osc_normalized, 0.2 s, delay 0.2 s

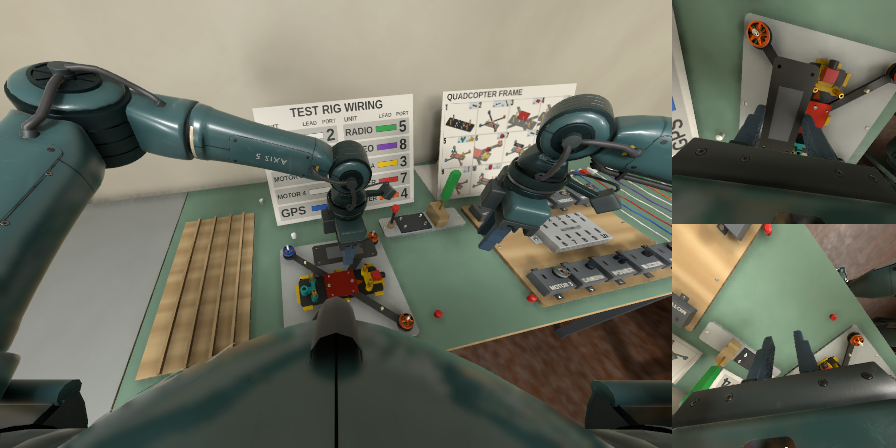R 374 -284 145, 0 0 -100, -94 35 0, 28. L 398 -19 75, 1 0 -100, -98 -20 -1, 51. Base. Head 0 48. Camera 108 0 476, 67 0 -74, 0 -100 0

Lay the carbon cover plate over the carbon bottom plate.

[0.000, 0.000, 0.000, 0.000, 0.000, 0.000, 0.50, -0.144, 0.022, -0.018, -0.001, -0.001, -0.013, 0.26, 0.000, 0.000, 0.000, 0.000, 0.000]
